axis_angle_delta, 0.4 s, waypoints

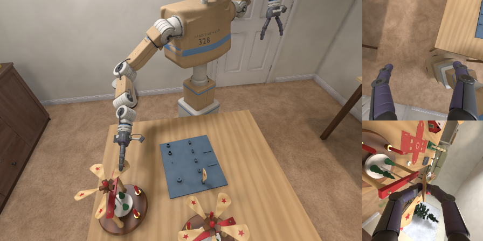R 410 -781 257, 74 -55 -37, 46 2 89, 0, tips 0 -6 145, 0 7 146. L 290 300 459, 33 -11 -94, -23 -97 3, 126, tips 0 75 146, 0 -74 147. Base. Camera 882 -809 920, -57 40 -71, 61 80 -3

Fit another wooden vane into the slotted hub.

right position: -2.5 -1.6 -0.1; rotation: -0.60 -0.17 0.78 11.3; thumb: 0.0 1.5 -0.8; index: 0.0 -2.4 -1.3
left position: 0.0 0.0 0.0
base: 0.0 0.0 0.0
